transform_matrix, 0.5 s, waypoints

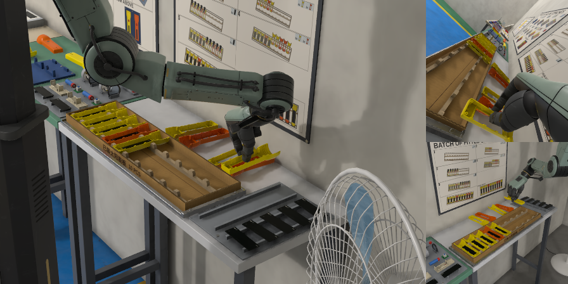R 364 -364 75, 19 -4 -98, 64 76 9, 0, tips 19 48 149, 22 64 150, 8 52 79, -13 50 71. Base. Camera -1048 -806 870, 83 31 -46, 36 -93 2
matrix: -0.740 0.645 0.192 0.364 0.651 0.758 -0.041 -0.364 -0.171 0.095 -0.981 0.075; gripper: 0.000; thumb: 0.019 0.048 0.149; index: 0.022 0.064 0.150; middle: 0.008 0.052 0.079; ring: -0.013 0.050 0.071
base: 0.000 0.000 0.000

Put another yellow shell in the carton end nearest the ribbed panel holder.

matrix: -0.766 0.628 0.141 0.273 0.633 0.774 -0.006 -0.293 -0.113 0.085 -0.990 0.066; thumb: 0.020 0.055 0.147; index: 0.023 0.057 0.148; middle: 0.008 0.054 0.075; ring: -0.013 0.051 0.068
